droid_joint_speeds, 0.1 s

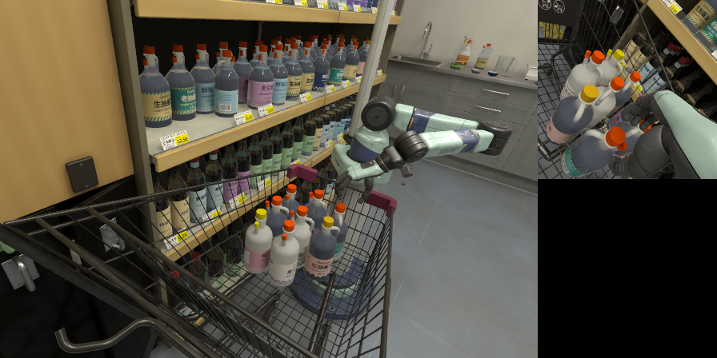R joints -61 91 -90 131 67 53 36, 330 -162 788, -1 -12 -99, -14 -98 12, 55, tips 15 12 125, 21 82 125, 4 82 125, -12 82 122, -28 84 109. Camera 1114 -529 1311, -85 10 -51, 6 99 9

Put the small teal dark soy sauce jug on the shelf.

[0.14, 0.01, 0.18, -0.05, 0.21, -0.19, -0.14, 0.43, 0.000, 0.000, 0.000, 0.000, 0.000, 0.000, 0.000, 0.000, 0.000, 0.000, 0.000, 0.000, 0.000, 0.000, 0.000]
